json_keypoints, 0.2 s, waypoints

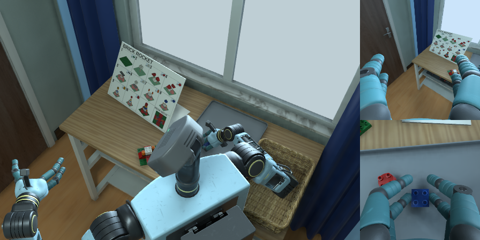R 458 -354 42, 58 25 -78, 39 -92 0, 22, tips 19 -19 131, 19 19 131, -19 22 132, -19 -22 132. L 346 340 512, 87 -40 -27, -43 -90 -6, 112, tips 19 66 131, 19 -66 131, -19 -66 131, -19 66 131. Base. Camera -402 297 1467, 55 -33 -76, -51 -86 0
{"right": {"points": [388.2, -383.4, 134.7, 449.8, -334.7, 41.7, 465.9, -373.0, 41.6], "thumb": [18.6, -18.9, 131.3], "index": [18.6, 18.8, 131.1], "middle": [-18.6, 22.2, 132.0], "ring": [-18.6, -21.8, 131.8]}, "left": {"points": [241.3, 388.3, 544.6, 317.8, 280.8, 508.3, 374.7, 399.3, 515.9], "thumb": [18.6, 66.1, 131.0], "index": [18.6, -66.1, 131.0], "middle": [-18.6, -66.1, 131.0], "ring": [-18.6, 66.1, 131.0]}, "base": [0.0, 0.0, 0.000]}

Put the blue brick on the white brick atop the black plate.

{"right": {"points": [396.6, -369.7, 165.3, 455.0, -317.3, 72.2, 473.5, -354.6, 72.1], "thumb": [18.5, -18.5, 131.4], "middle": [-18.6, 14.2, 129.9], "ring": [-18.6, -12.8, 129.9]}, "left": {"points": [241.1, 388.5, 544.5, 317.6, 280.9, 508.3, 374.5, 399.5, 515.9]}, "base": [0.2, 0.1, 0.000]}
